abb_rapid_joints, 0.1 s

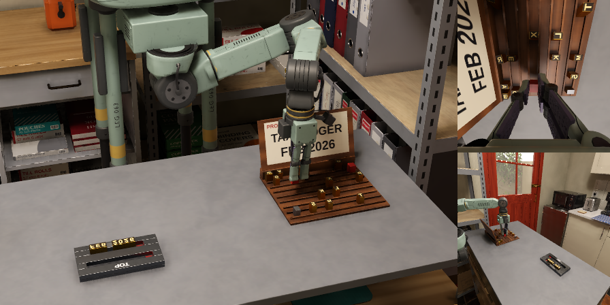R joints -87 108 77 114 68 94 -117, 605 189 69, 0 0 -100, 100 -4 0, 15. Torso joints 599. Base. Camera 1943 -467 998, -81 29 -51, 34 94 0
MoveAbsJ [-87.1,107.9,76.9,113.9,68.3,94.1,-117.1], vmax, fine, tool0;
g_MoveTo 14.9;
Set_torso [598.8];
Set_base [0.0,0.0,0.0];

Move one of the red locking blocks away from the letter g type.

MoveAbsJ [-87.2,107.7,77.1,114.0,68.5,93.9,-117.2], vmax, fine, tool0;
g_MoveTo 8.6;
